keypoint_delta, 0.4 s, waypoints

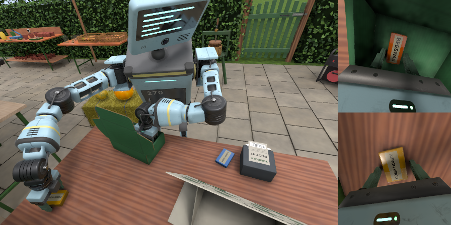R -533 636 291, -17 99 0, -1 -1 100, 78. L -171 635 543, -10 99 -14, -87 -2 49, 48. Base. Camera 657, -5 62 79, 100 9 0

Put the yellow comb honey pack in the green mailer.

R500504500500499523501500477 L500500500 B500500500
